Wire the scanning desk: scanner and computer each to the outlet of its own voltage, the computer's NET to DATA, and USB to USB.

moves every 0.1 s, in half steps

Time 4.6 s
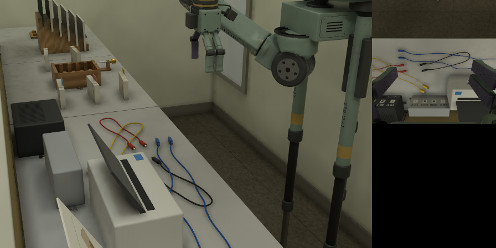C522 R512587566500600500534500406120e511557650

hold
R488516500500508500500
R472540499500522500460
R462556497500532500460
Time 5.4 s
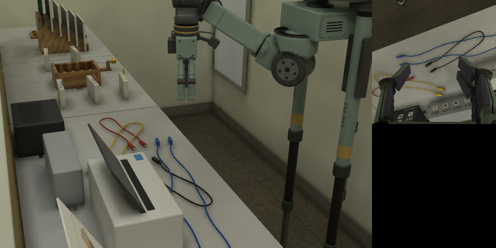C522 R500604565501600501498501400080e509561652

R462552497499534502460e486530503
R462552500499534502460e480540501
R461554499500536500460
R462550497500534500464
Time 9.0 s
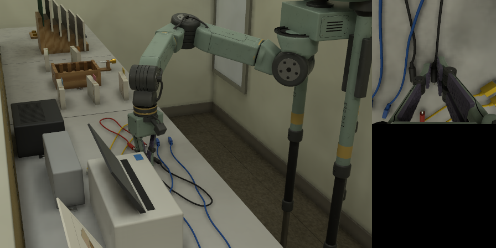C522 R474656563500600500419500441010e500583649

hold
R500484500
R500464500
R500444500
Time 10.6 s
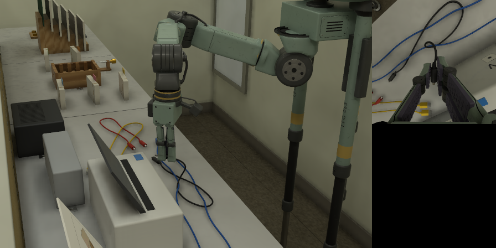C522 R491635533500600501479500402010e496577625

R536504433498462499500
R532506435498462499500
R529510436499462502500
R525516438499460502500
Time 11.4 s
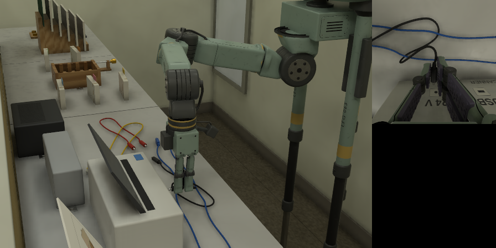C522 R498643509500600500534500406010e496584600

hold
hold
hold
hold
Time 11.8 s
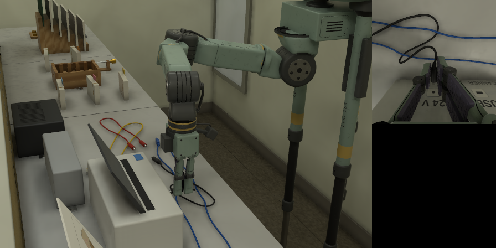C522 R498644509499600500535500406010e497584599

R490504496
R481508493500498500500
R478510493
R480508494
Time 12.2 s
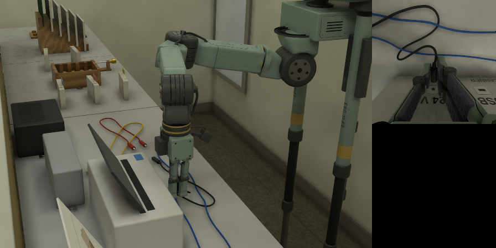C522 R495645508500600500536500407010e497585598

R484504495
R489500495
R488498497501500498500
R486498496
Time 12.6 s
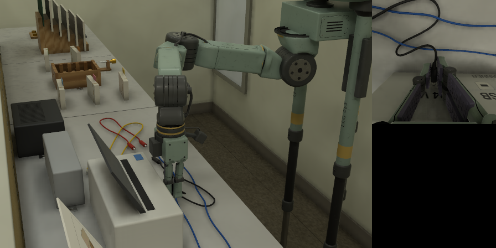C522 R492645507501600501536500407010e497586597

R487500494499500497500
R486500496499500502500
R489502495497500505500
R490502496496500510500
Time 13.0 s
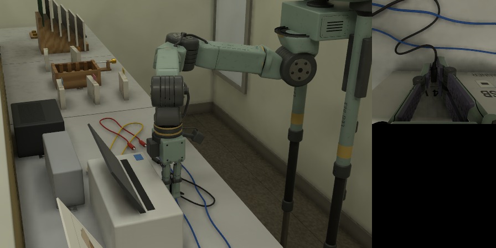C522 R491645507500600500536500407010e497586596

R490502496496500510500
R489502495497500508500
R486500496498500503500
R486500496498500499500
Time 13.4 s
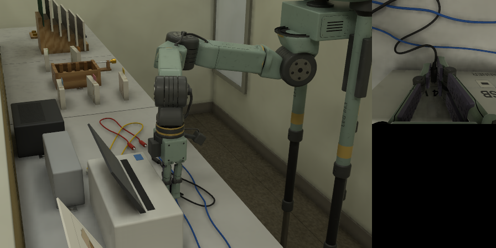C522 R491645506498600500536500407010e497586597

R486500496499502497500
R492500497
R498500499
R503500502500500500500
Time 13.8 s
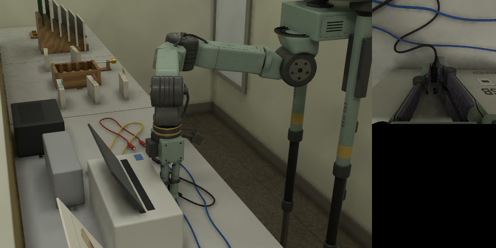C522 R490645506499600500535500406010e497586596

hold
hold
R503500502501500498513
hold
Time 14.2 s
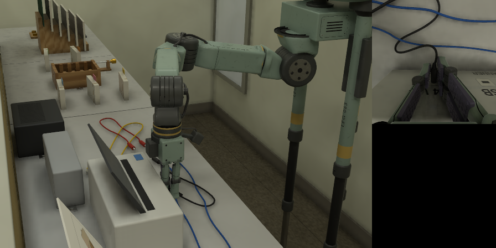C522 R490645507500600500536500407015e497586597

hold
hold
R500496500
R503482499
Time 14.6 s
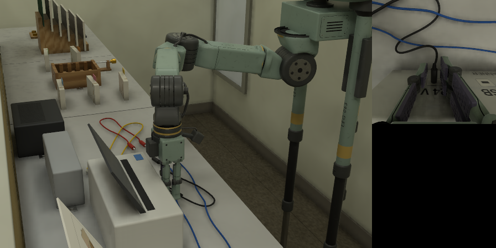C522 R491645507500600500536500407023e497586597

R504464500
R510446504
R515438510502504501500
R515446529502522501500
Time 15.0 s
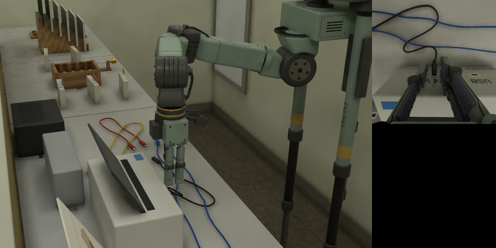C522 R493633508500600500533500406023e498581597

R513460551504540500497
R499478573506550502500
R490494586507552500500
R481508597506552499500
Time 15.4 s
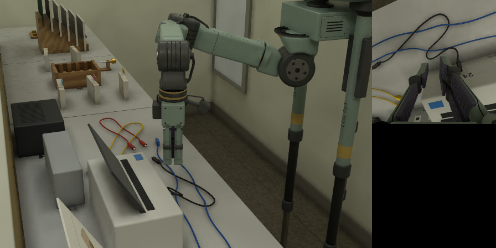C522 R493629522499600504502504400020e497575609

R475516598506552499500
R471518600507552497500
R472520599507550497500
R473524601507552497500
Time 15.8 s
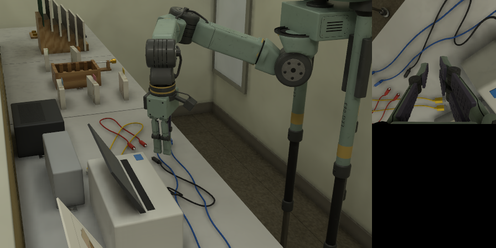C522 R487634545503600507460508408020e497574628

R474528597507552497500
R474534593505552496500
R475540584505550496500e516506567
R482546565505548496500e512508548
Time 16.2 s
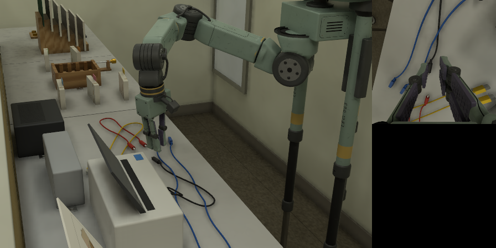C522 R482641564508599508429512430020e500576645

R487546542505540496500e507512530
R493530522502524497500
R497512508
hold
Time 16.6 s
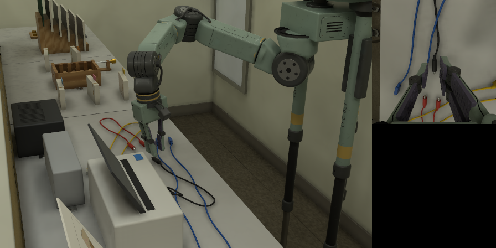C522 R481647568512599508420514442020e501577649

hold
R503520499
R503540502
R503542502500502500500
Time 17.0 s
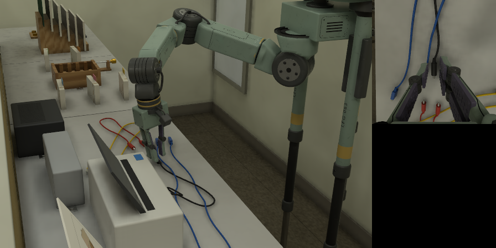C522 R481652569512599508420514442020e501579649

R503528502
R503516502
R502510501
R500506500
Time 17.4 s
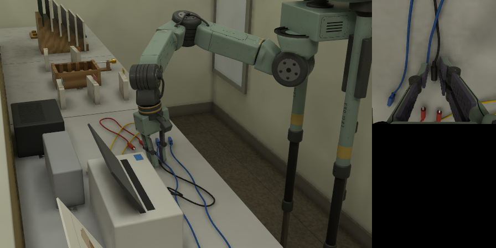C522 R482655569512599508420514442020e500581650

R500502500
hold
R500500500500500500480
hold
hold
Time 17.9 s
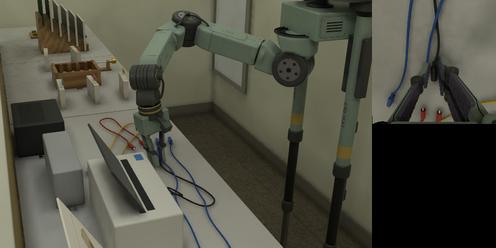C522 R481656569512599508420514442012e500582649

hold
hold
hold
hold
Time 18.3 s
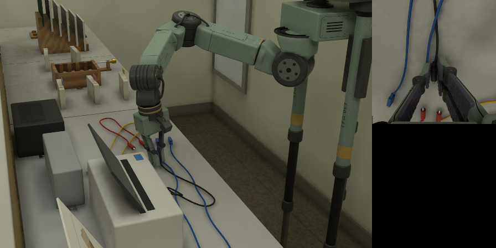C522 R481656569512599508420514442011e500582649

hold
R500492500499500502500
R500480500496500507500
R500462500494500510500
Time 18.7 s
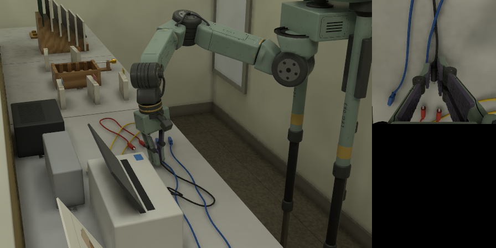C522 R482654569510599507419512442011e501580650

R497442501492500512500
R498448499495500508500
R500472500
hold
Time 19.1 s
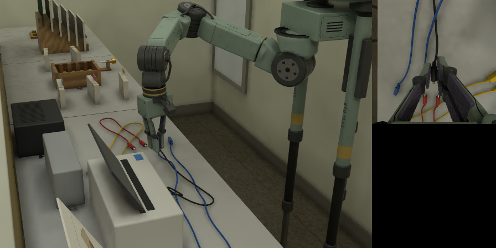C522 R481644569503600503419504442011e504575654

R500500500
hold
R494486491497488501500
R482462479494468506500
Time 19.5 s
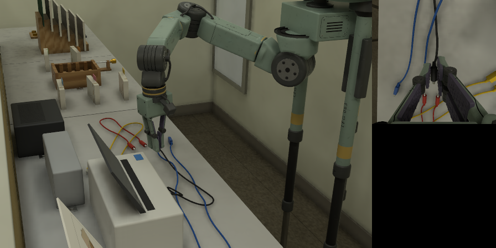C522 R481643568503600502421504439011e504575653

R469448466493454507500
R459452452493452507500
R451460443491452506500
R447464438490450508500
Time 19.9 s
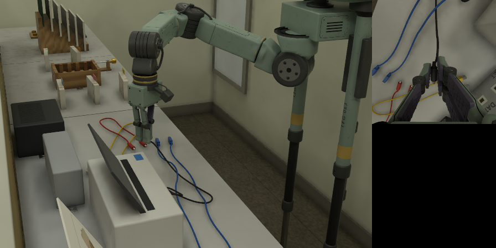C522 R473633559499600497446497416011e501575647

R445464434488448507500
R443468433488450507500
R445472434488452504500
R445474434488450504500
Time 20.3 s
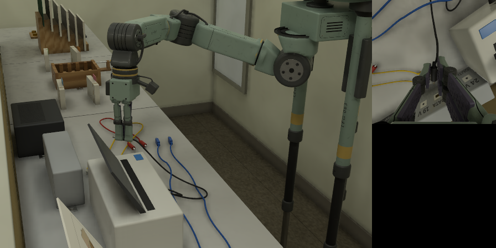C522 R461626545498599488481488403011e497578634

R447478438489450502500
R449486439487450501500
R456500446487452501500
R466518457488452500500
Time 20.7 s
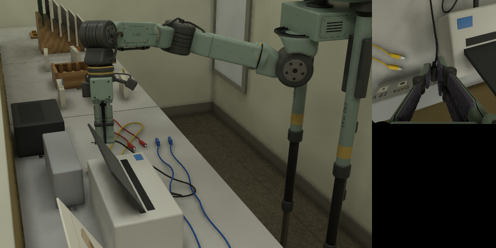C522 R450623532505598480518479404011e495582619

R480522473491464499500
R491514487494482501500
hold
R500498500
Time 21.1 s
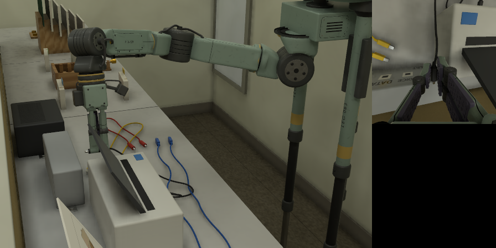C522 R448626528508597477533475409011e494586614

R498500499500500500500
hold
hold
R498520499500498500500
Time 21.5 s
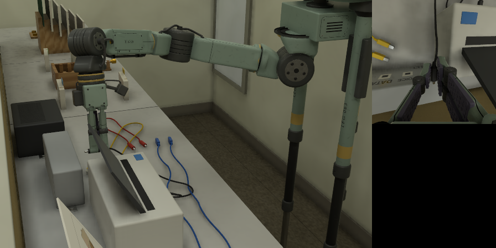C522 R447626528508597477533475409011e494586614

R496542495
R496554495
R499552497
R500548500
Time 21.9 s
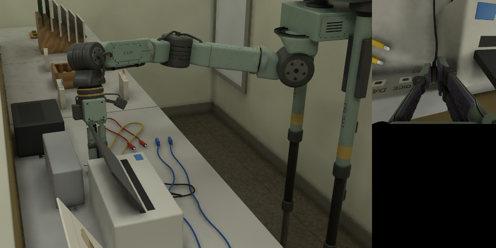C522 R447636527508597477534475409011e493591614

R500544500
R499534502
R500522500
R496514500
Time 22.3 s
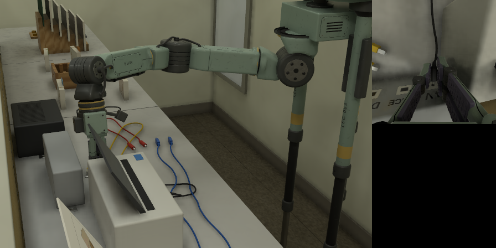C522 R447643527508597477534475409011e493595615

R490508496
R490504496
R492502497
R492500497501500498500
